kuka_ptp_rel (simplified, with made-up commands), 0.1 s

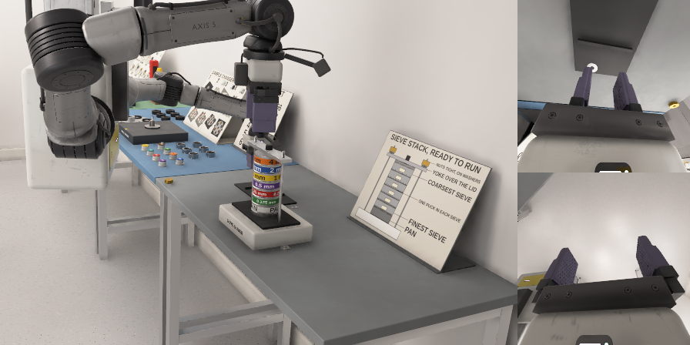R joints -1 122 18 100 125 -98 18, 386 -470 483, 0 0 -100, 0 -100 0, 94. L joints 73 68 -87 74 88 -76 -65, 519 568 88, -1 -1 -100, -94 -33 1, 36. Torso joints 350. Base. Camera 245 -1536 721, 13 95 -30, 99 -12 5

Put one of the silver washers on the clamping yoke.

L: PTP_REL {A1 -0.80, A2 -1.14, A3 0.15, A4 -3.32, A5 0.50, A6 0.75, A7 -2.27}
